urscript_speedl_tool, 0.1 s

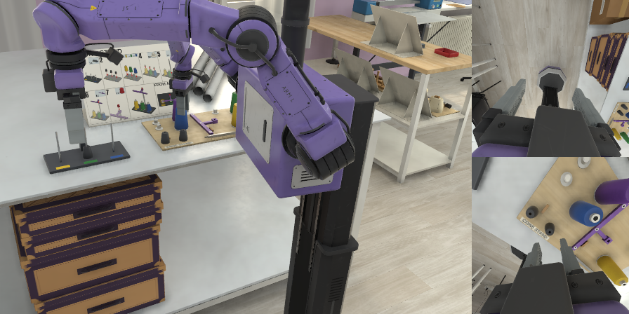R -166 677 1604, 0 100 0, 20 0 98, 38. L -298 402 848, 0 100 0, -31 0 95, 94. Base. Camera 1689, 2 48 88, 100 -4 0

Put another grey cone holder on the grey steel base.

speedl(in_tool([0.010, 0.000, 0.147, 0.04, -0.05, 0.00]), a=5) # right
rq_move(151) # right
speedl(in_tool([0.000, 0.000, 0.000, 0.00, 0.00, 0.00]), a=5) # left
rq_move(0) # left
set_base([0.000, 0.000, 0.00])
